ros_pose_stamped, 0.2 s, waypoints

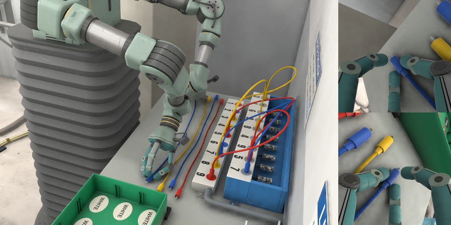R 377 -240 20, -5 -81 -59, -89 -23 40, 22, tips 0 -18 147, 17 9 146, -16 10 147. L 356 322 19, -17 79 -59, 91 -10 -40, 22, tips 0 18 146, 17 -10 147, -16 -10 146. Base. Camera 674 -996 730, -27 81 -52, 94 33 4
right_pose: {position: {x: 0.3774, y: -0.2395, z: 0.0195}, orientation: {x: 0.755, y: -0.474, z: 0.216, w: 0.398}}
right_gripper: {position: 0.0217}
right_thumb: {thumb_x: 0.0000, thumb_y: -0.0177, thumb_z: 0.1466}
right_index: {index_x: 0.0168, index_y: 0.0095, index_z: 0.1462}
right_middle: {middle_x: -0.0165, middle_y: 0.0104, middle_z: 0.1466}
left_pose: {position: {x: 0.3563, y: 0.3221, z: 0.0191}, orientation: {x: -0.719, y: -0.528, z: -0.185, w: 0.413}}
left_gripper: {position: 0.0218}
left_thumb: {thumb_x: 0.0000, thumb_y: 0.0180, thumb_z: 0.1458}
left_index: {index_x: 0.0172, index_y: -0.0100, index_z: 0.1472}
left_middle: {middle_x: -0.0160, middle_y: -0.0100, middle_z: 0.1464}
base: {forward: 0.0000, left: 0.0000, turn_left: 0.000}

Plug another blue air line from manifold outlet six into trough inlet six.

right_pose: {position: {x: 0.3766, y: -0.2406, z: 0.0176}, orientation: {x: 0.754, y: -0.473, z: 0.216, w: 0.401}}
right_gripper: {position: 0.0137}
right_thumb: {thumb_x: 0.0000, thumb_y: -0.0142, thumb_z: 0.1464}
right_index: {index_x: 0.0128, index_y: 0.0075, index_z: 0.1462}
right_middle: {middle_x: -0.0125, middle_y: 0.0074, middle_z: 0.1466}
left_pose: {position: {x: 0.3571, y: 0.3212, z: 0.0169}, orientation: {x: -0.721, y: -0.524, z: -0.186, w: 0.414}}
left_gripper: {position: 0.0138}
left_thumb: {thumb_x: 0.0000, thumb_y: 0.0154, thumb_z: 0.1467}
left_index: {index_x: 0.0122, index_y: -0.0070, index_z: 0.1462}
left_middle: {middle_x: -0.0130, middle_y: -0.0070, middle_z: 0.1464}
base: {forward: 0.0001, left: -0.0001, turn_left: 0.000}
